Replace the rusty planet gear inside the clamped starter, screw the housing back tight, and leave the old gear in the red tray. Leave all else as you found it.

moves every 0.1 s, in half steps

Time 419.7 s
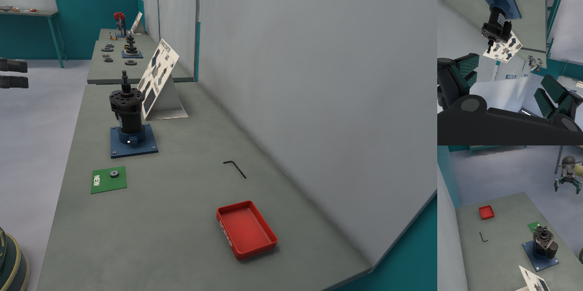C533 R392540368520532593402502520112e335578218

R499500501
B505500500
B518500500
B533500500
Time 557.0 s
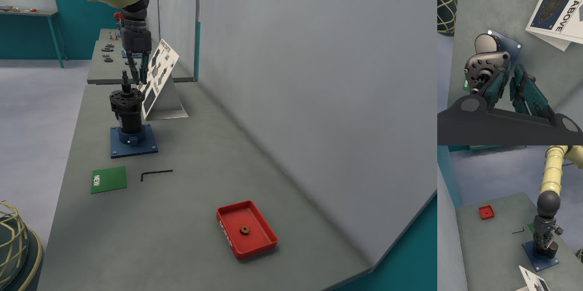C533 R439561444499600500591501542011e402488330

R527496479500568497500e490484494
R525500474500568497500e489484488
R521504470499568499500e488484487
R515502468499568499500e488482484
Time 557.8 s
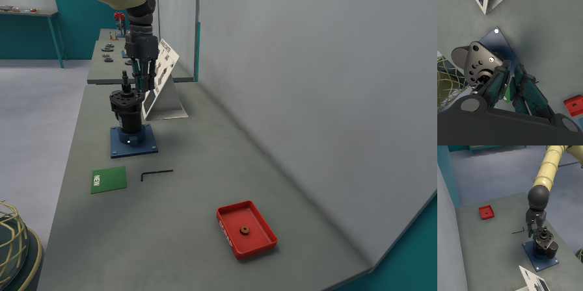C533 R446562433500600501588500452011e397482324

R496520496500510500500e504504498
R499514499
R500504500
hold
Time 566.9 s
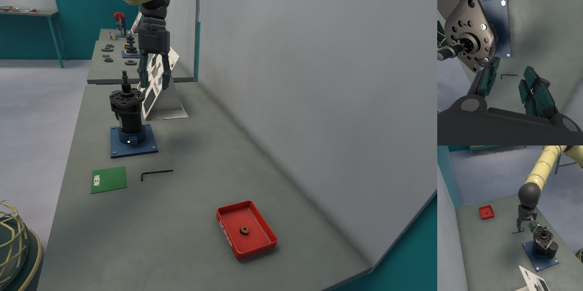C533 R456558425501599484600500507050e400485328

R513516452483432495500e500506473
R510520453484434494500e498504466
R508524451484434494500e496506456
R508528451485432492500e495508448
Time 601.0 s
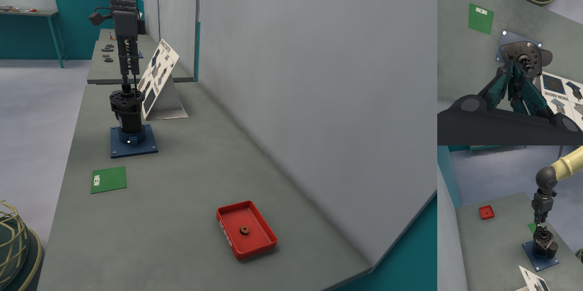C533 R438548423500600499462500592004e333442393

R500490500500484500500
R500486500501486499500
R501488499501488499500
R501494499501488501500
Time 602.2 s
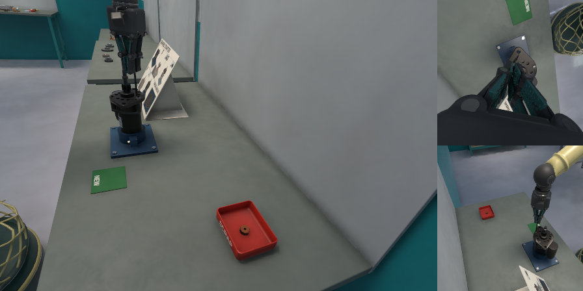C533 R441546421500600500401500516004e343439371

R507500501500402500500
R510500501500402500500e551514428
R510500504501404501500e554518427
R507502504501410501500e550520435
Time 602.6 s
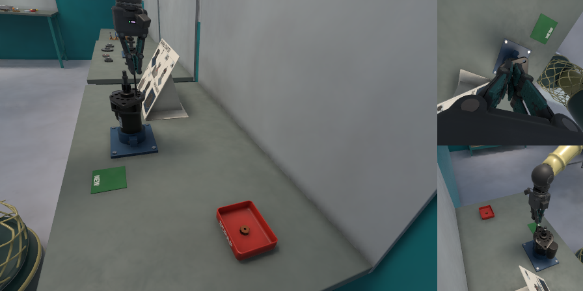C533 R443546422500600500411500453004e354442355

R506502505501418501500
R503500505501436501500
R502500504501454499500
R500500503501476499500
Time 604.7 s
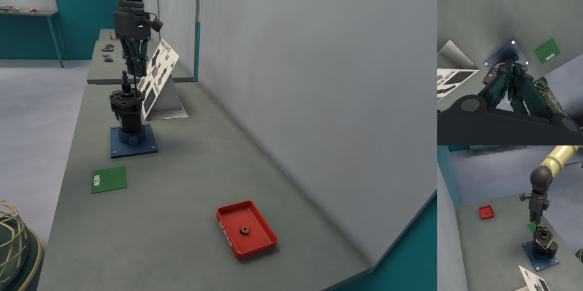C533 R444548423500600501447500415004e362446345

R499500499499510501500
R499502499499522501500
R497502497500536500500e486492519
R494500498499546499500
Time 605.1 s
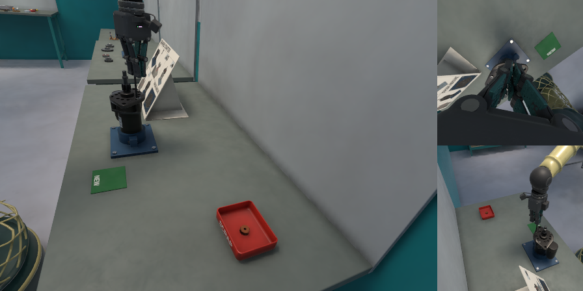C533 R444548422499600501435500424004e361445348

R494500498497554500500e472486534
R494500498497558500500
R494500498497560500500
R493500496499560499500
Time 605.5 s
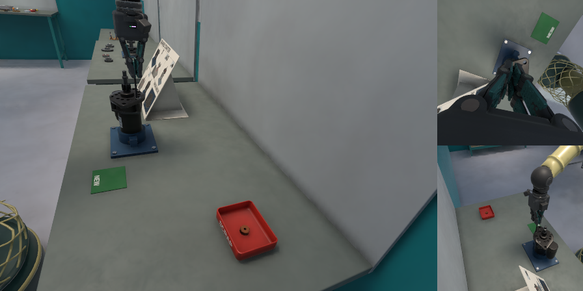C533 R443548421499600501411500454004e354442356

R494498498497560500500e467488543
R493498499497562500500
R493498499497562500500
R493498499497562500500e468496549
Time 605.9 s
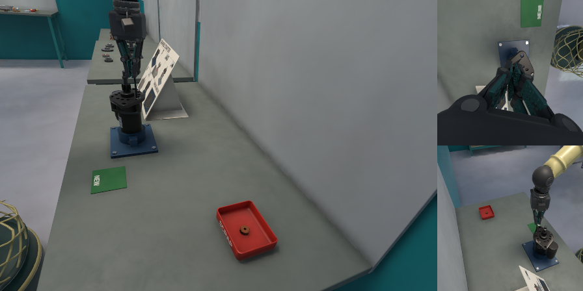C533 R441549421499600501400499497004e347439365

R493498502497562500500
R493498502497560500500
R496498502497546500500
R496498502497532500500
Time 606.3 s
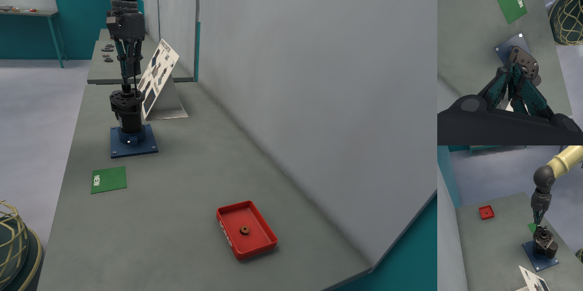C533 R440549421499600501409499542004e342439374

R497498500499526499500e486500522
R497498500499524499500
R497498500497524500500
R497498500497524500500
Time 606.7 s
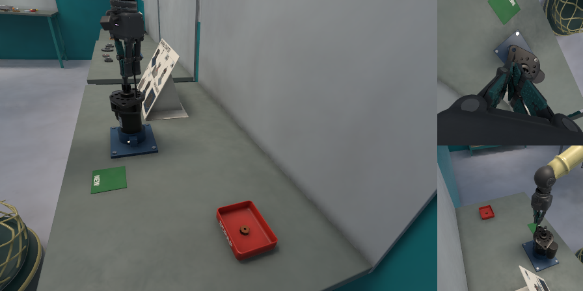C533 R440549422499600501417499556005e340439378

R496498502497524500500
R496498502497526500500
R496498502497526500500
R496498502497524500500
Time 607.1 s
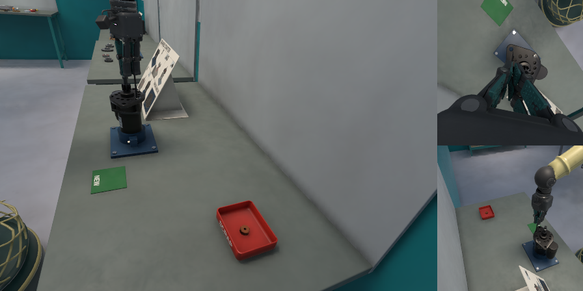C533 R439549422499600501426499568005e337440382

R496498502497524500500e490504520
R496498502497526500500
R500498500500496500500
hold
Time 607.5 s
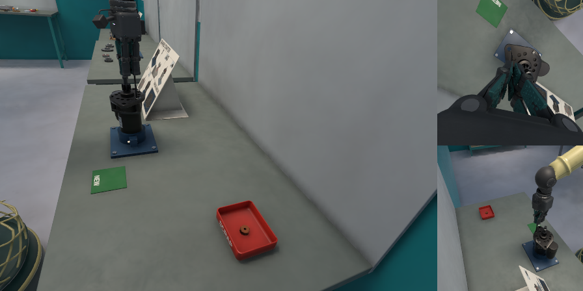C533 R439549422500600501432499573004e337440383

hold
hold
hold
R497496500500492500500
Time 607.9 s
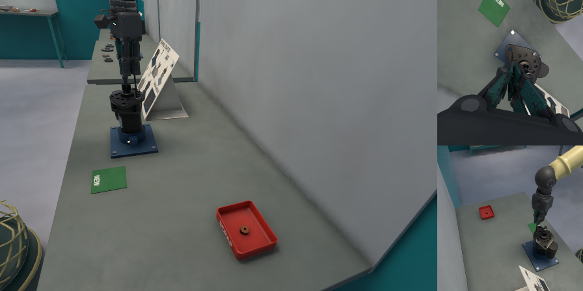C533 R439549422500600500430500572004e337440384

R499492499500484500500
R499488499500484500500
R500486500500488500500
R500488500500490500500
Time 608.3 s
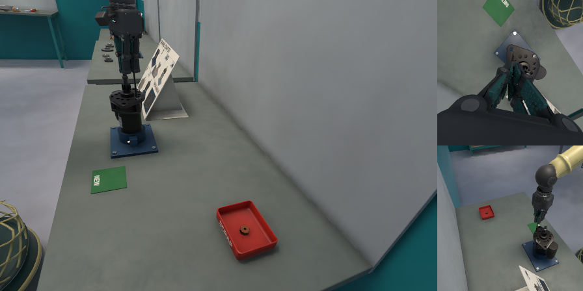C533 R439547422500600500423500564004e337439381

R500490500500486500500
R503494503500474500500
R507496504500460500500
R512498508500440500500
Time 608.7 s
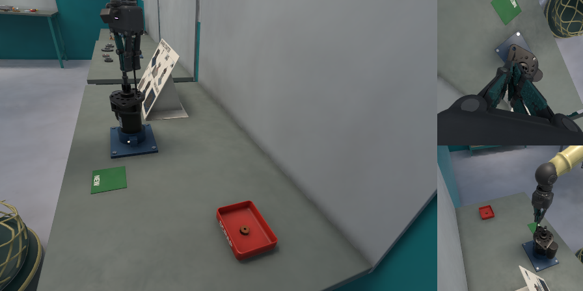C533 R440545422500600500414500551004e339439377

R513498512503422500500e545502441
R514498515503408500500e553508432
R515498516500400500500e557514433
R514498520500398500500e559518440
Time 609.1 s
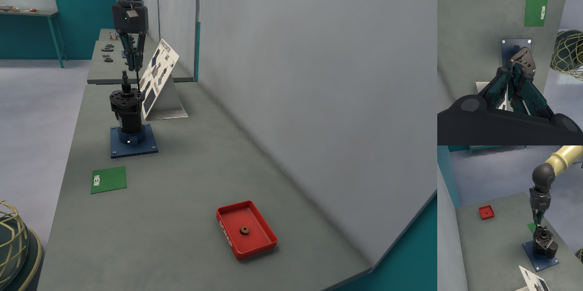C533 R443545425500600500402500482004e350441364

R513500525501398501500e558522444
R509500526503398500500e556526448
R506502527501398499500e554528451
R500502527500398500500e553530459
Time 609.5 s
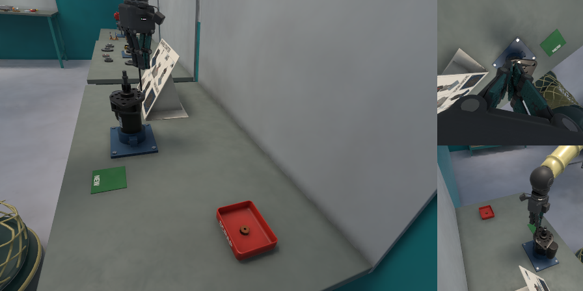C533 R445545431500600500442501418004e362446353

R498502530501398501500e552532463
R495504530501398501500e549534466
R490504529500398500500e546536469
R486504528500396500500
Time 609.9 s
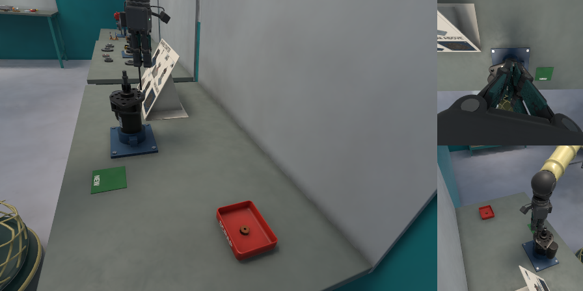C533 R444545436500600500507500400004e373454346

R483506525501398501500
R483506522501404501500
R481506518501412501500e536530478
R484504515501432501500e529526480
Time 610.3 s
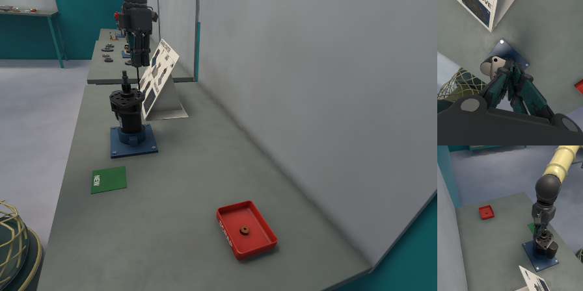C533 R440546442500600500578500437004e381460341

R488504508500452500500e519518488
R493502505500474500500
hold
hold
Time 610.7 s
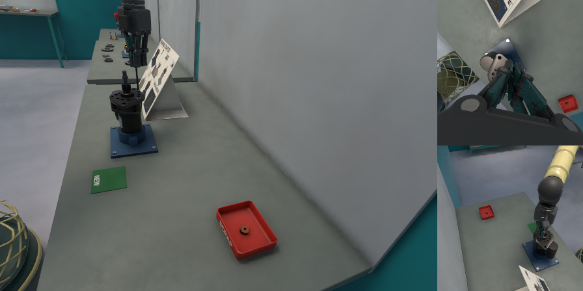C533 R439547443500600500590500457004e383463339

hold
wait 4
R500500503
hold
R500502500
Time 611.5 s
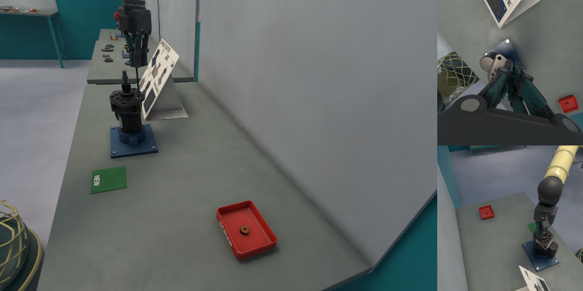C533 R439547443500600500590500456004e383463340

R499504499
R500506500
R499508501
R499506501
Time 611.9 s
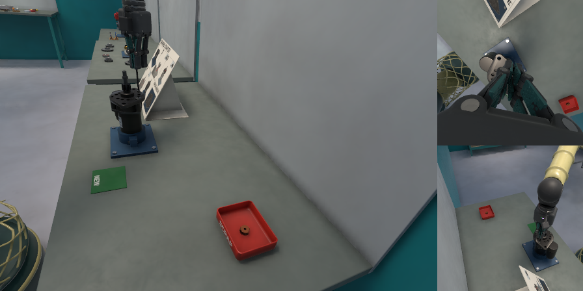C533 R439548443500600500590500456004e384463340

hold
hold
R500504500500510500500
R503504500500522500500
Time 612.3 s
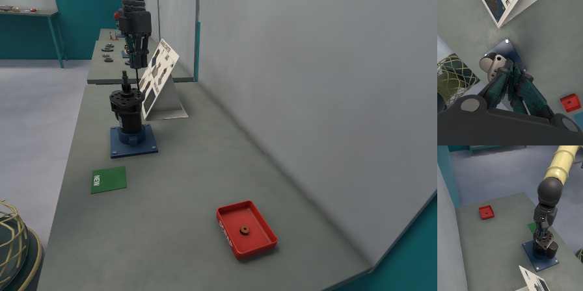C533 R439548443500600500588500452004e383462340

R504504498500538500500
R504504498500550500500
R504504496499558499500e481482515
R504504496499562499500
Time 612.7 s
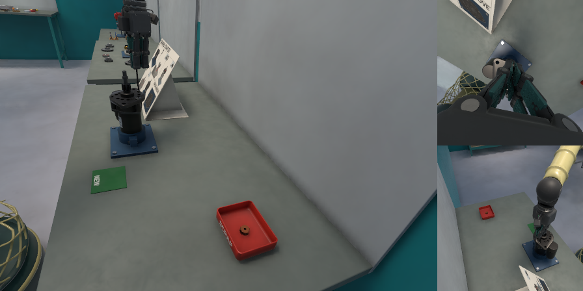C533 R440548443500600500563500423004e380459343

R504504496500564500500
R504504496499564499500
R502504494499564499500e472478523
R502504494499564499500
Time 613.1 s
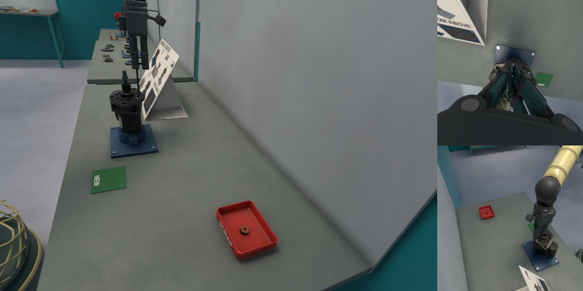C533 R441548441500600500520500402004e374454348

R501504493499564499500
R501502493499564499500e469478523
R498502493500564497500
R498502493501564499500
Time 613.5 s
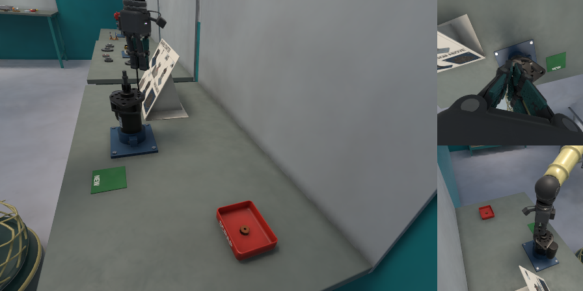C533 R441548440500600501473501404004e368450353

R498502493499564499500
R497502495497564500500e468484533
R496502496499564499500
R494502495499564499500
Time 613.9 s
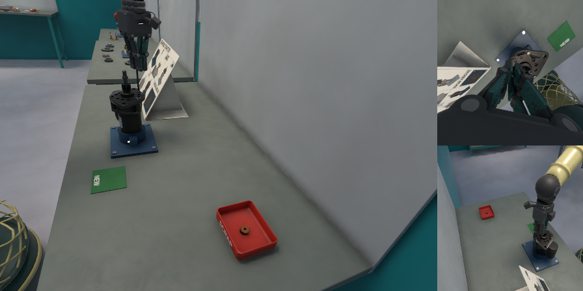C533 R440548438500600501431501428004e361446360

R494502495499564499500
R494502498499564499500e465486536
R494502498499562499500
R493500499500562500500
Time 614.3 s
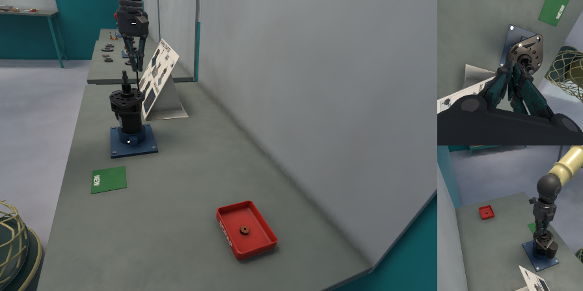C533 R439548437500600501405500468004e353443368

R493500499500564500500
R492500501497562500500
R492500501497562500500e466498547
R493500502499564499500
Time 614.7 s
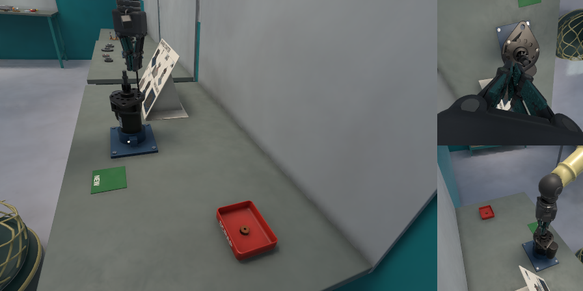C533 R437549437500600501401500516004e345442377

R493500502500564500500
R492500503499562501500
R493500505499562501500
R493498505497560500500e472508547
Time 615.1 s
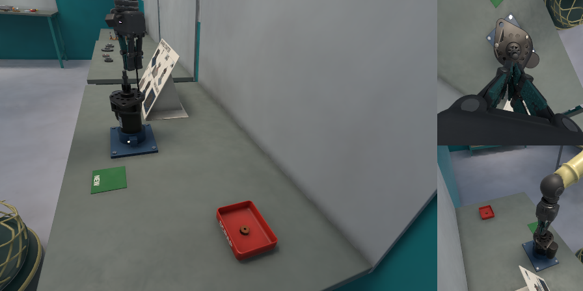C533 R436549438500600501420500560004e337442388

R495498506499558501500
R495498506500554500500
R496498504500542500500
R497498503500530500500
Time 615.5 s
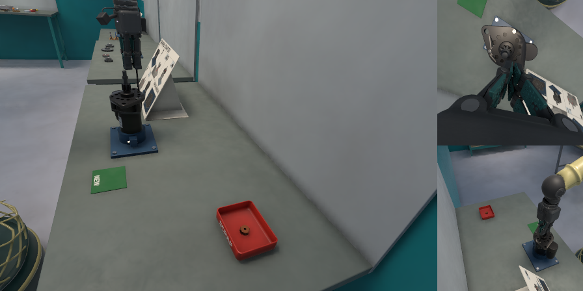C533 R435549439501600501444500583004e332444397

hold
hold
R499498501500502500500
hold
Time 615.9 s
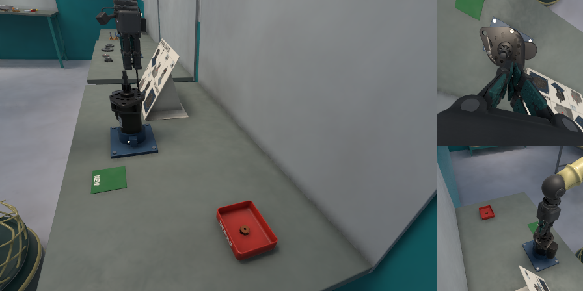C533 R435549439501600500449500586004e331445398

hold
R500494500500494500500
R501490499501486501500
R501484499501486501500
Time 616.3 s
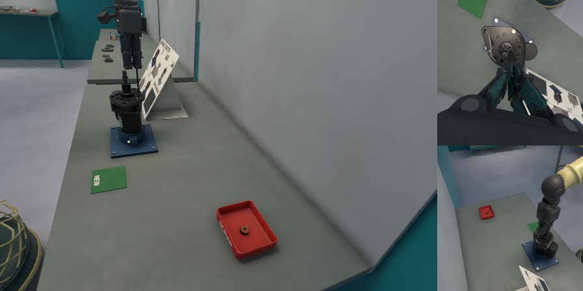C533 R436548439500600500444500583004e332444397

R500484500501488499500
R497492500500488500500
R500500500500486500500
R503502497500474500500
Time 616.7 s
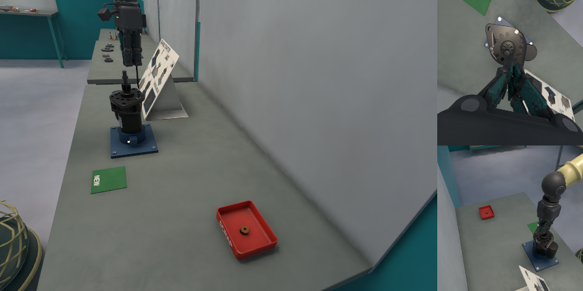C533 R436546439500600501435500576004e333443395

R502500494500460500500e522492463
R504498496500438500500
R507500495500416500500
R510502498500402500500e552494426
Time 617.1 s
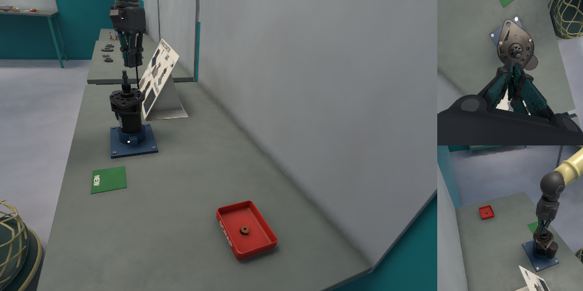C533 R437546438500600500406500533004e339442385

R510502498501394501500e560500420
R511502499501392501500e562506421
R511500502503392500500e561512426
R510500506501392499500e560516430
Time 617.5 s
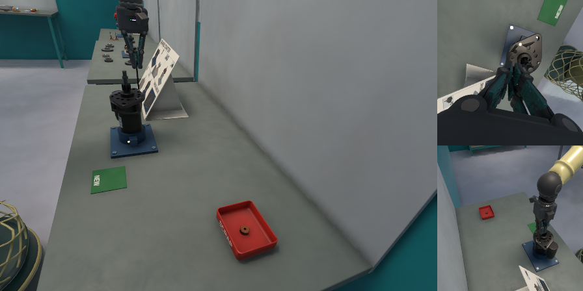C533 R439546438500600501412500453004e352443368

R507502507500392500500e561522434
R506502508500392500500e560526438
R505502510501392501500e558530444
R504500511501392501500e556532448
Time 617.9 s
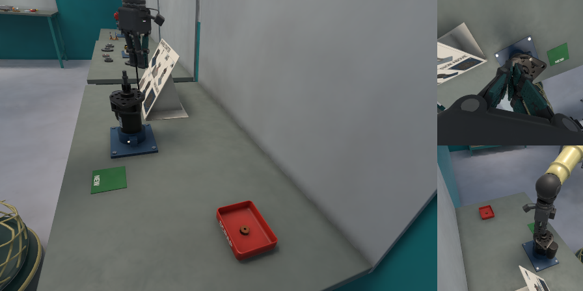C533 R441547440500600500474500403004e365448355

R501500511500394500500e554534451
R499502510500400500500
R498502509501408501500
R496500507501428501500
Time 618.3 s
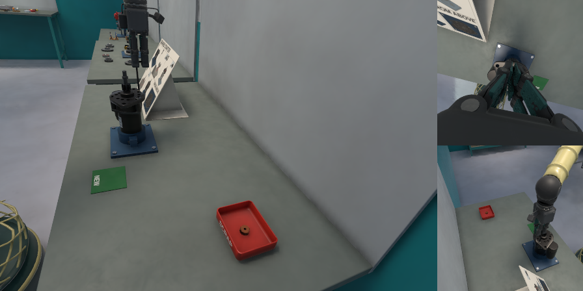C533 R441547442500600501545501411004e375455346

R496500504500450500500
R496500504500474500500
R497500503500492500500e507506493
hold
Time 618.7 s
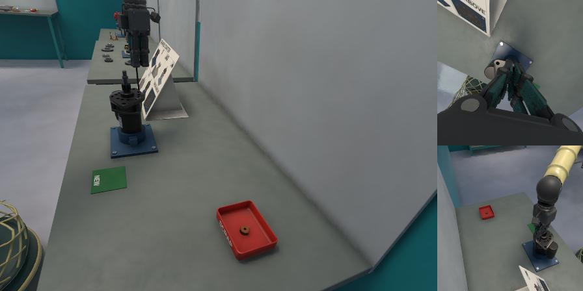C533 R440547443500600500559500419004e378458344

hold
R500498500
hold
hold
hold
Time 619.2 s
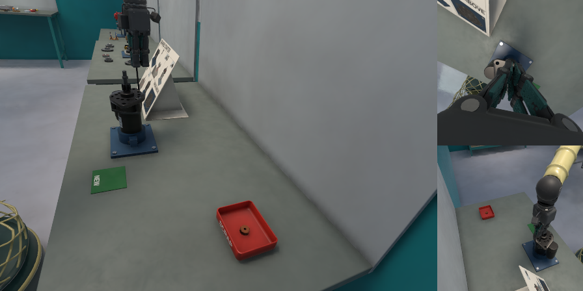C533 R440547442500600500559500419004e378458343

R499500499
hold
R499500499
R499502499
R499504501
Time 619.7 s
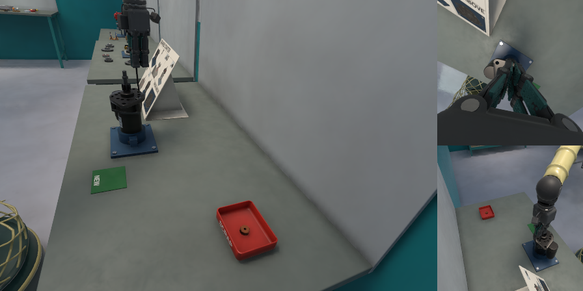C533 R440547442500600500559500419004e378458343

R499506501
R500506500
R500506500
hold
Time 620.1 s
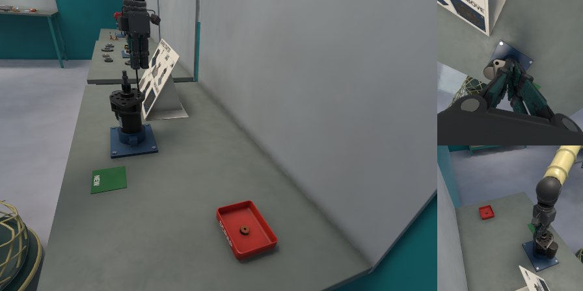C533 R440548442500600500559500419004e379458343

hold
R500504500500510500500
R501504499500522500500
R501504499499538499500
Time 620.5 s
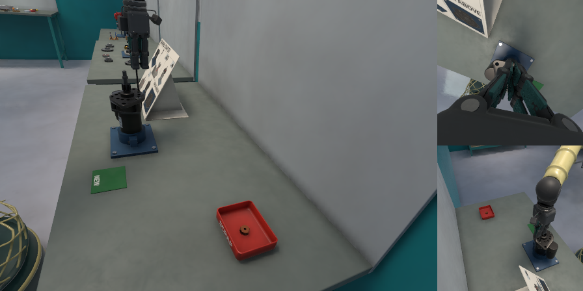C533 R440548442500600501550501413004e378457344

R503504497499550499500
R503504497500558500500e477484520
R504504496500564500500
R502502494500566497500
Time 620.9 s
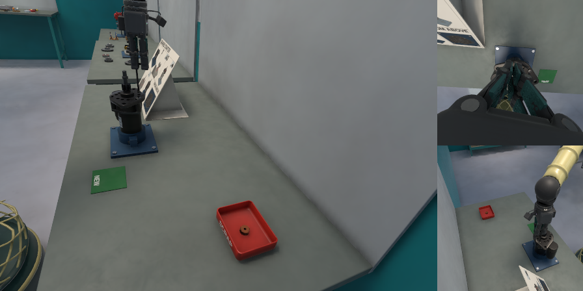C533 R441548441499600500510500400004e373454349

R502502494500564497500e472478523
R501502496500550500500
R503502497501536499500
R501502499501528499500
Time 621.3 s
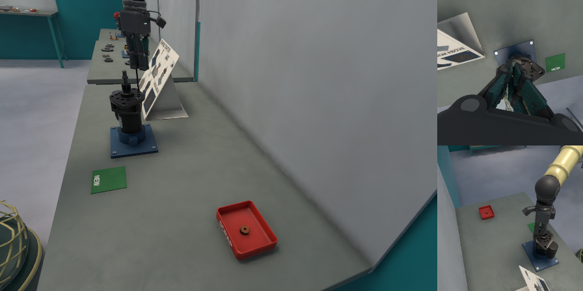C533 R441548440500600500479500402004e368450352

R501502499499526499500
R501502499500526500500
R501502499501526499500
R500500500500498500500
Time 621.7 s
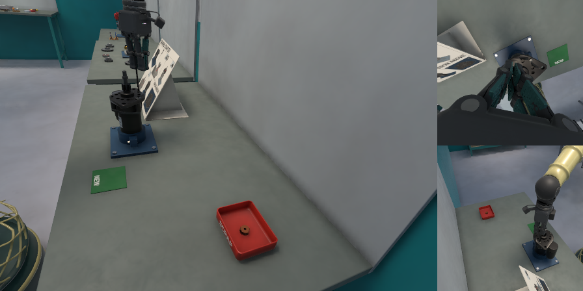C533 R441548439500600500467500406004e366449355

hold
hold
hold
hold
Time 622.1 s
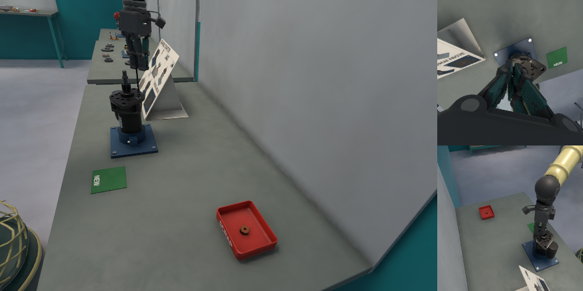C533 R441548439500600500471500404004e366449354

R499498501500488500500
R499498501500478500500
R499498501500484500500
hold
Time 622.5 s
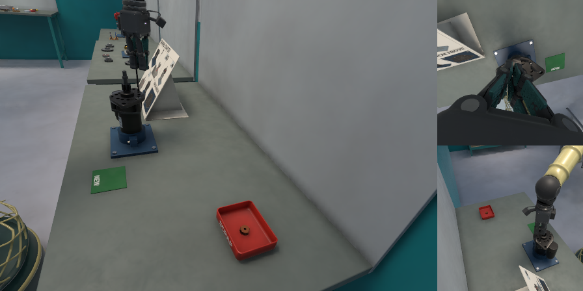C533 R441548440500600500481500402004e367450353

hold
R500500500500500500528
hold
hold
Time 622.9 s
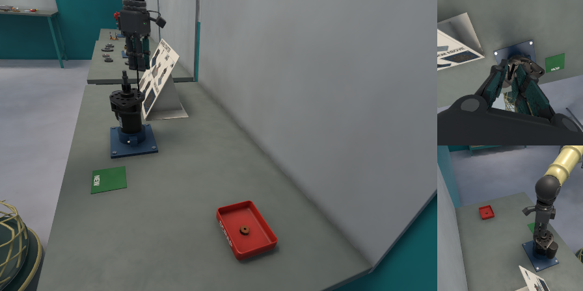C533 R441548440500600500481500402019e367450353

hold
hold
hold
R499476501
R499456504499496501500
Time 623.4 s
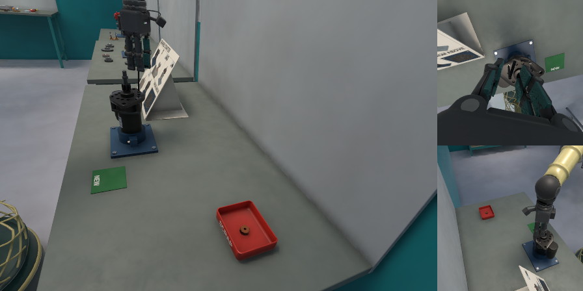C533 R441547440500600500481500402034e367449353

R498458517501478511500e525518493
R500480527502460525500
R506498527501452533500
R502504525498446536500
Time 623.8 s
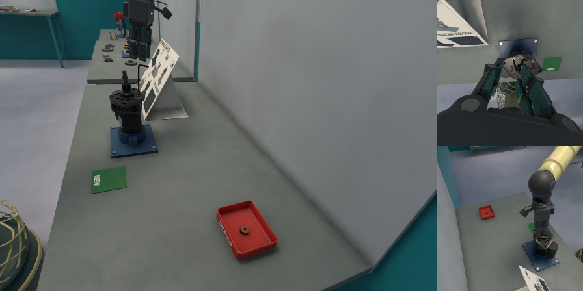C533 R441541444485599498506499400034e376457353

R496504526494446534500
R497508524492446533500
R500512521488446532500
R498514517483444531500
